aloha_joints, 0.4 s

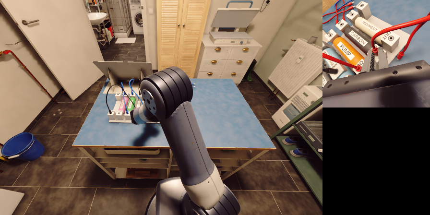R joints -40 44 96 -71 54 -52, 526 165 89, 62 -47 -62, -60 -80 1, 12. Torso joints 517. Base. Camera 20 156 691, 68 1 -74, 2 -100 0
[-0.691, 0.764, 1.680, -1.241, 0.936, -0.899, 0.11, 0.517, 0.000, 0.000, 0.000]

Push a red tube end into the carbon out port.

[-0.687, 0.762, 1.682, -1.237, 0.921, -0.909, 0.23, 0.517, 0.000, 0.000, 0.000]
